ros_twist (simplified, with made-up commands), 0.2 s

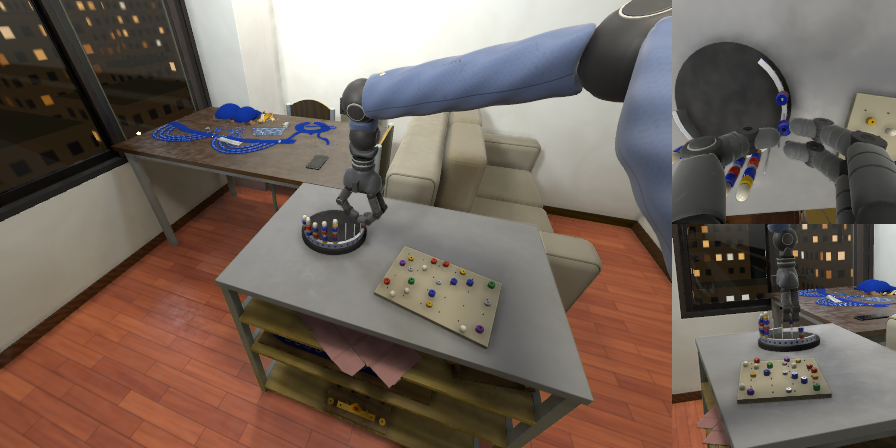R 839 -4 103, 1 -1 -100, -40 -91 0, 6, tips 0 -16 158, 15 15 160, -15 10 158. Base. Camera 144 5 622, 78 7 -62, 9 -100 0

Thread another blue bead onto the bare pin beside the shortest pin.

twist: {linear: {x: -0.001, y: -0.002, z: -0.070}, angular: {x: 0.00, y: 0.00, z: 0.00}}
gripper: {position: 0.000}
thumb: {thumb_x: 0.000, thumb_y: 0.000, thumb_z: 0.000}
index: {index_x: 0.000, index_y: 0.000, index_z: 0.000}
middle: {middle_x: 0.000, middle_y: 0.000, middle_z: 0.000}
cmd_vel: {linear: {x: 0.000, y: 0.000}, angular: {z: 0.00}}
